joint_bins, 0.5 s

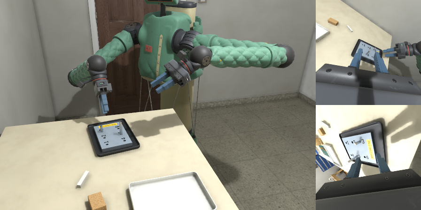R joints 68 4 -58 88 -123 82 -80, 828 277 80, 29 50 -81, -40 -71 -58, 44. L joints -41 94 51 112 103 -36 7, 762 510 227, 76 -44 -47, -39 -90 22, 34. Torso joints 477. Camera 1512 1107 622, -70 -55 -44, -62 79 0

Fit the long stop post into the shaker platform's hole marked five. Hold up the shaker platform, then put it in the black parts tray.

138 136 138 144 140 145 135 102 128 128 128 128 128 128 128 80 128
